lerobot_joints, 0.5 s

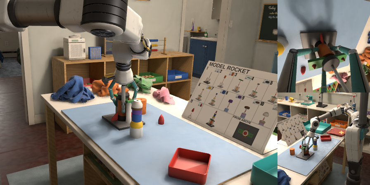R joints 101 54 -116 100 -84 48 164, 565 -145 79, 21 31 -93, 47 80 38, 45, tips 0 -26 198, 26 16 199, -26 16 199. Torso joints 319. Camera -2 -1073 456, 55 79 -27, 83 -56 4
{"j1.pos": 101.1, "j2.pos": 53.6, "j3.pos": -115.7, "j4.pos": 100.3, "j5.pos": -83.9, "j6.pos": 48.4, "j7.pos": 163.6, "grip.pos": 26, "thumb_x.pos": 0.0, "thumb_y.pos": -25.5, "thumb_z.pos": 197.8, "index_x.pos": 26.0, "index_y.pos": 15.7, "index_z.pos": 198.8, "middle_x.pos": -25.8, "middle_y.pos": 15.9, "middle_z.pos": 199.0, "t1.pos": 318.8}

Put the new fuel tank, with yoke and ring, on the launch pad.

{"j1.pos": 101.1, "j2.pos": 53.6, "j3.pos": -115.7, "j4.pos": 100.3, "j5.pos": -83.9, "j6.pos": 48.3, "j7.pos": 163.6, "grip.pos": 39, "thumb_x.pos": 0.0, "thumb_y.pos": -41.7, "thumb_z.pos": 199.0, "index_x.pos": 37.6, "index_y.pos": 21.8, "index_z.pos": 199.0, "middle_x.pos": -37.1, "middle_y.pos": 22.0, "middle_z.pos": 199.2, "t1.pos": 318.8}
